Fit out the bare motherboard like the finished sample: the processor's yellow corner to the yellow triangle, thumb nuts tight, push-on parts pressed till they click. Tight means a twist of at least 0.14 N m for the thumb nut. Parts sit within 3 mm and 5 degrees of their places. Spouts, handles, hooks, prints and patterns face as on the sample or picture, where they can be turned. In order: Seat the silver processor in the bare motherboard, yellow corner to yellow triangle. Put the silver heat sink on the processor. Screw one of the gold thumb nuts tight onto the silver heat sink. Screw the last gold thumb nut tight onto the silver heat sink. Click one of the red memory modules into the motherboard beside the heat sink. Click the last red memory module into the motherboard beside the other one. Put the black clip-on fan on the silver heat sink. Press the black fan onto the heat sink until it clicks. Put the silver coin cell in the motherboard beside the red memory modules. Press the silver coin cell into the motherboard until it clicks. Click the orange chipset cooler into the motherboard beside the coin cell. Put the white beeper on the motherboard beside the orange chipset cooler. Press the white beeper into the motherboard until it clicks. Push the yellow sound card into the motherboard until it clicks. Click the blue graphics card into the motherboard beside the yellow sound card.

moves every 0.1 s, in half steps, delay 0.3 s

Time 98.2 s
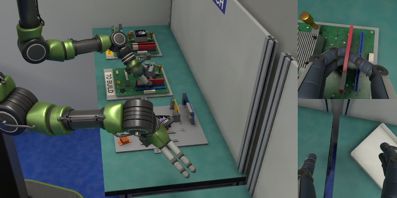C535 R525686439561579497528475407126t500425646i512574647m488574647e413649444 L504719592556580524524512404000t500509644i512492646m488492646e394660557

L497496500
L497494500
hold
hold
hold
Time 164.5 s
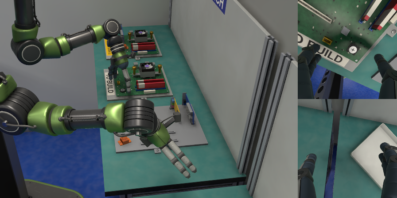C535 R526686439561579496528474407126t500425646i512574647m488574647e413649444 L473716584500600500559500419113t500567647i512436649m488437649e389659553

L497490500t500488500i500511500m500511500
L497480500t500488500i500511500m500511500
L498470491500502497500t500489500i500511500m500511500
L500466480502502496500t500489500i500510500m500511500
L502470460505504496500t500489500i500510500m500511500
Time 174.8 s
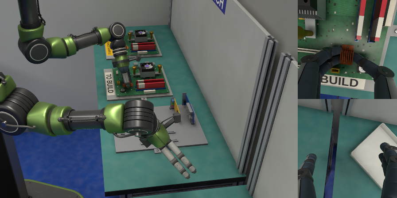C535 R525686439561579497528475407126t500425646i512574647m488574647e413649444 L480721592518598511516508402018t500517643i512481646m488482645e395660557

hold
Lt500478490i500519493m500519493
Li500518493m500518493
Lt500475488i500520492m500521492
L497498500t500472486i500523491m500523491
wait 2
Lm500523490
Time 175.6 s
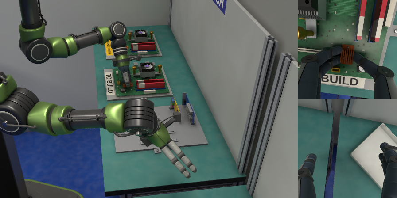C535 R526686439561579496528474407126t500425646i512574647m488574647e413649444 L480721592517598510516508402019t500518644i512482646m488482646e395660557

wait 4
Lt500473487i500521491m500522491
Lt500487495i500511497m500511497
L498496501t500501500i500500501m500500501
Lt500502500i500498500m500498500
Lt500502500i500497500m500497500
Lt500502499i500497499m500497499
L499496498
L497488500t500501500
L497478500i500498500m500498500
L497472500t500502501m500498500
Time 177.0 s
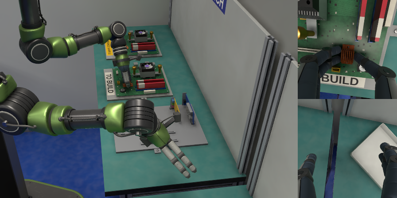C535 R526686439561579496528474407126t500425646i512574647m488574647e413649444 L480720592517598510516507402025t500521644i512479646m488479646e395660557

L497470500t500503501
Lt500503501m500498500
Lt500502501i500499500
hold
hold
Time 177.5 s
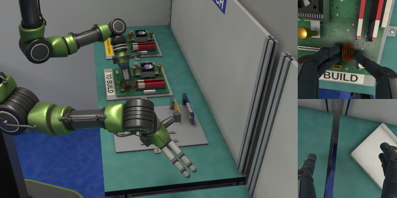C535 R526686439561579496528474407126t500425646i512574647m488574647e413649444 L480717592517598510516507402029t500523644i512477646m488477646e395660557

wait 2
L499484498500498500500t500496500i500504500m500504500
L498470494500494503500
L497460472500484503500t500496500
L494462446499474506500t500496500i500504500m500504500
L492468410499468506500t500496500m500504500
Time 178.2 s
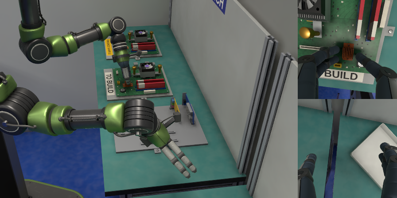C535 R526686439561579496528474407126t500425646i512574647m488574647e413649444 L480715592517598510516507402032t500525645i512476646m488476646e395660557

L490476382499468506500t500496500i500504500
L487484361499472506500t500498499i500501500m500501500
L486490353498476504500t500490496i500508498m500508498
L486494350498476504500t500498500i500501500m500501500
L486496350498474504500t500492497i500506498m500506498
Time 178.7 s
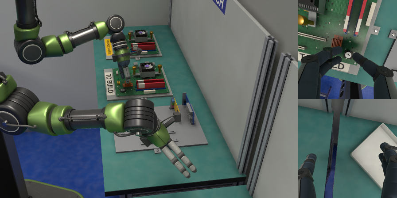C535 R526686439561579496528474407126t500425646i512574647m488574647e413649444 L479709583512599512529508405021t500519645i512481646m488481646e389659555

L486498350496474505500t500505502i500497501m500498501
L487500351496474505500i500498501
L489506350496474505500
L487512351498472504500t500502501i500499501
L487520361498470504500
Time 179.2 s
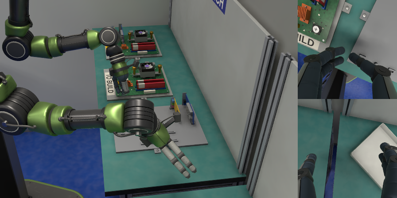C535 R526686439561579496528474407126t500425646i512574647m488574647e413649444 L477707554506599514546510412008t500512643i512487645m488486645e379658560

L489530377496468505500
L492536410495474504500
L493538442497484502500
L495528471
hold
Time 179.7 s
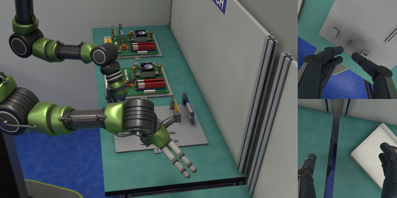C535 R526686439561579496528474407126t500425646i512574647m488574647e413649444 L474710525499599514561512422016t500517645i512484647m488484646e386659566

hold
hold
hold
L498512501
L497524500
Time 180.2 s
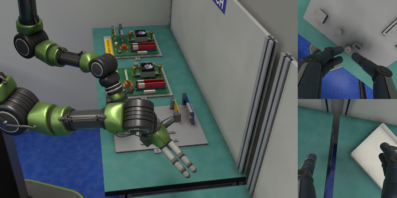C535 R526686439561579496528474407126t500425646i512574647m488574647e413649444 L474716515496599513568512428016t500517645i512484647m488484646e389659565

L496534501
L496534501
L498524501
hold
hold
hold
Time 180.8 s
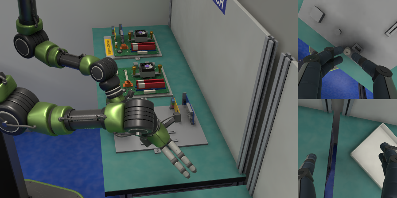C535 R526686439561579496528474407126t500425646i512574647m488574647e413649444 L474720515496599513568512428016t500517645i512484647m488484646e389659565

Lt500497500i500504500m500503500
Lt500496500i500505500m500504500
Lt500496500i500505500
Lt500496500i500505500m500504500
Lt500501500i500500499m500504500
Li500500499m500504500
